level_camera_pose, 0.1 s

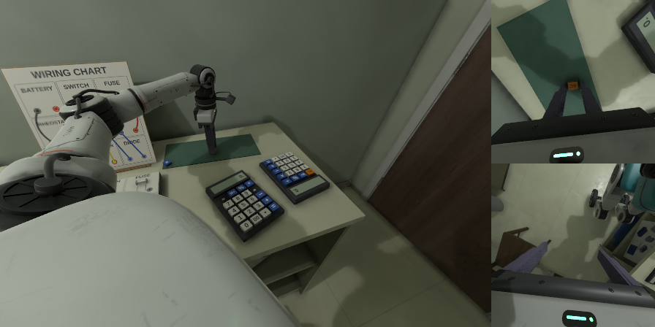R 444 111 -241, 0 100 0, -66 0 75, 128. L -131 405 580, 0 100 0, 2 0 -100, 35. Base. Head 49 40. Camera 436, 0 64 77, 100 0 0
R611528190500600500434500575128 L467601395500600500502500400035 B500500500 E500500

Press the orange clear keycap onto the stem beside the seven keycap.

L467602395500600500502500400035
